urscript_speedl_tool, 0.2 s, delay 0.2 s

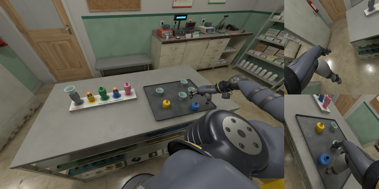R 369 490 437, 0 100 0, -76 0 65, 75, tips 15 2 124, 24 92 126, 7 92 125, -10 40 66, -21 39 59. L -578 285 -183, 0 100 0, 65 0 -76, 96, tips 15 12 123, 21 -106 124, 4 -106 125, -13 -107 122, -28 -104 102. Base. Head -41 45. Camera 580, 0 70 71, 100 0 0

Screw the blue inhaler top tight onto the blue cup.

speedl(in_tool([0.004, 0.003, 0.040, 0.00, 0.00, 0.00]), a=5) # right
rq_move(77) # right
set_thumb([-0.001, 0.030, 0.000]) # right
set_index([0.000, -0.024, 0.000]) # right
set_middle([-0.005, -0.028, 0.000]) # right
set_ring([0.000, 0.000, 0.000]) # right
set_little([0.000, 0.000, 0.000]) # right
speedl(in_tool([0.000, 0.000, 0.000, 0.00, 0.00, 0.00]), a=5) # left
rq_move(0) # left
set_thumb([0.000, 0.000, 0.000]) # left
set_index([0.000, 0.000, 0.000]) # left
set_middle([0.000, 0.000, 0.000]) # left
set_ring([0.000, 0.000, 0.000]) # left
set_little([0.000, 0.000, 0.000]) # left
set_base([0.000, 0.000, 0.00])
set_head([0.00, 0.00])
